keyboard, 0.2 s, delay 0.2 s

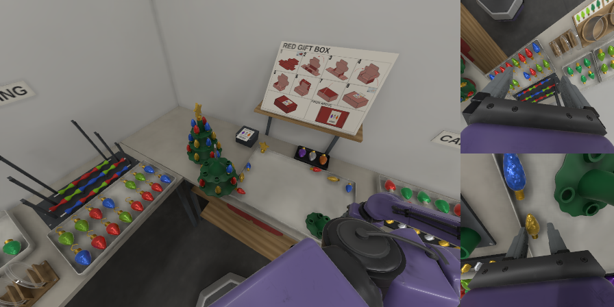R 505 669 243, 6 99 11, -87 0 50, 40. L -553 285 107, 1 100 0, -96 0 -27, 94. Base. Head -28 46. Camera 709, 0 72 69, 100 0 0

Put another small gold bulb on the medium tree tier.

R> a1 f1 x1
